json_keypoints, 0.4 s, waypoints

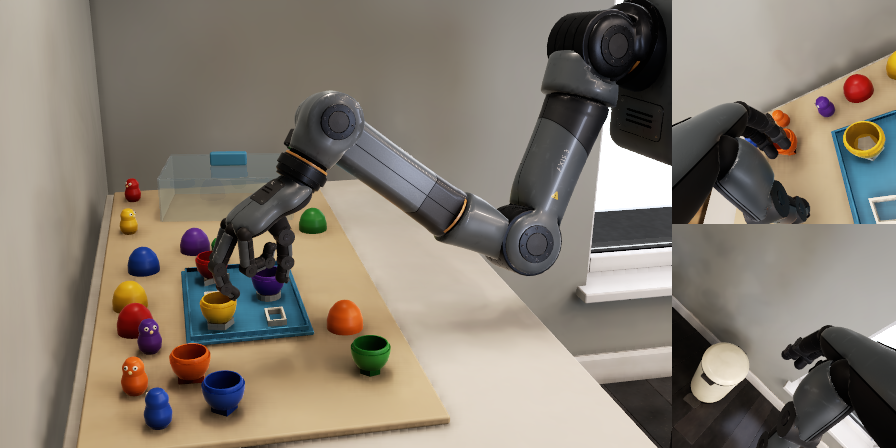R 428 -183 991, 0 0 -100, 100 0 0, 96, tips 17 -13 122, 29 106 123, 6 107 125, -18 107 121. L 22 740 940, 0 -1 -100, 17 -99 1, 57, tips 17 -10 123, 27 -83 124, 6 -84 124, -13 -40 67. Base. Camera -968 1015 1386, 88 -34 -34, -36 -93 -1
{"right": {"points": [428.2, -183.4, 1110.6, 370.1, -183.2, 990.6, 486.1, -183.2, 990.5], "thumb": [16.9, -12.7, 121.9], "index": [29.1, 106.0, 123.5], "middle": [5.6, 107.0, 124.6], "ring": [-18.0, 106.8, 121.1]}, "left": {"points": [21.8, 741.5, 1059.8, 28.3, 702.4, 940.2, 15.2, 778.2, 939.5], "thumb": [17.0, -9.9, 123.4], "index": [26.9, -83.4, 124.5], "middle": [5.6, -83.5, 124.4], "ring": [-13.1, -40.5, 66.8]}, "base": [0.0, 0.0, 0.000]}

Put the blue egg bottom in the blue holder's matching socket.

{"right": {"points": [428.0, -183.4, 1110.4, 370.0, -183.3, 990.4, 486.0, -183.3, 990.4], "thumb": [16.8, -12.7, 121.9], "index": [29.1, 105.9, 123.5]}, "left": {"points": [-128.3, 801.1, 1058.3, -112.2, 765.6, 938.4, -145.0, 835.5, 938.2], "thumb": [17.1, -9.5, 123.4], "index": [27.3, -83.5, 124.5], "middle": [5.6, -83.7, 124.5], "ring": [-13.2, -40.6, 66.3]}}
